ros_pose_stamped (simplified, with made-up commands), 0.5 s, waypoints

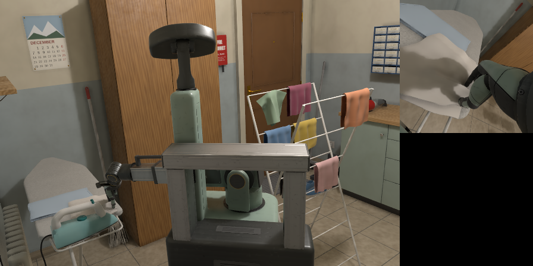R 199 664 899, 0 0 -100, 74 67 0, 20, tips 15 21 124, 16 68 125, 6 44 66, -10 41 59. Camera -1105 -122 1656, 93 23 -28, 22 -97 -7
pose: {position: {x: 0.1991, y: 0.6640, z: 0.8992}, orientation: {x: 0.405, y: 0.914, z: 0.000, w: 0.001}}
gripper: {position: 0.0196}
thumb: {thumb_x: 0.0151, thumb_y: 0.0213, thumb_z: 0.1241}
index: {index_x: 0.0158, index_y: 0.0682, index_z: 0.1248}
middle: {middle_x: 0.0064, middle_y: 0.0437, middle_z: 0.0660}
ring: {ring_x: -0.0101, ring_y: 0.0414, ring_z: 0.0585}

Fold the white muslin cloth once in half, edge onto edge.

pose: {position: {x: 0.2035, y: 0.6680, z: 0.9433}, orientation: {x: 0.405, y: 0.915, z: 0.002, w: 0.001}}
gripper: {position: 0.0238}
thumb: {thumb_x: 0.0152, thumb_y: 0.0168, thumb_z: 0.1251}
index: {index_x: 0.0151, index_y: 0.0742, index_z: 0.1258}
middle: {middle_x: 0.0065, middle_y: 0.0436, middle_z: 0.0705}
ring: {ring_x: -0.0101, ring_y: 0.0403, ring_z: 0.0629}
